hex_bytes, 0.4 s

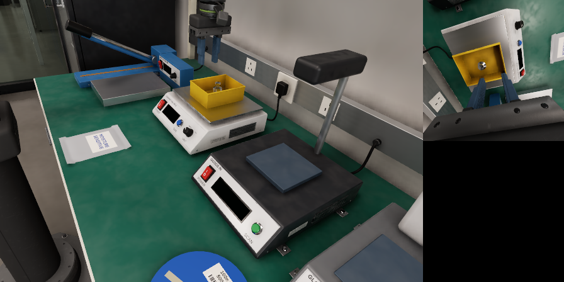R 9 265 796, 0 100 0, -84 0 -54, 36. Camera 484, 4 57 82, 100 -7 0

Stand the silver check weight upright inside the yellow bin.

78B95E786800800800AB8
